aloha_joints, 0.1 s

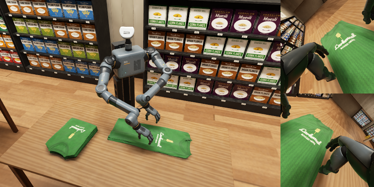R joints 56 44 -59 68 83 -45 -18, 713 -181 99, 1 0 -100, 71 70 0, 70, tips 16 3 124, 27 90 124, 6 90 124, -16 90 121. L joints 74 19 -78 72 -137 94 -66, 560 -29 97, 0 0 -100, -71 -70 0, 70, tips 17 -3 123, 28 -90 124, 6 -90 124, -16 -90 121. Torso joints 717. Base. Camera 1552 -655 1253, -71 37 -60, 46 89 0
[1.287, 0.325, -1.369, 1.257, -2.384, 1.648, -1.148, 0.73, 0.017, -0.003, 0.123, 0.028, -0.090, 0.124, 0.006, -0.090, 0.124, -0.016, -0.090, 0.121, 0.976, 0.769, -1.038, 1.185, 1.443, -0.779, -0.321, 0.73, 0.016, 0.003, 0.124, 0.027, 0.090, 0.124, 0.006, 0.090, 0.124, -0.016, 0.090, 0.121, 0.717, 0.000, 0.000, 0.000]

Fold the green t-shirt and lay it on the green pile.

[1.264, 0.306, -1.390, 1.218, -2.402, 1.610, -1.143, 0.73, 0.017, -0.003, 0.123, 0.027, -0.090, 0.124, 0.006, -0.090, 0.124, -0.016, -0.090, 0.121, 0.962, 0.729, -1.042, 1.129, 1.442, -0.754, -0.355, 0.73, 0.017, 0.003, 0.124, 0.027, 0.089, 0.124, 0.006, 0.090, 0.125, -0.016, 0.090, 0.121, 0.717, 0.000, 0.000, 0.000]
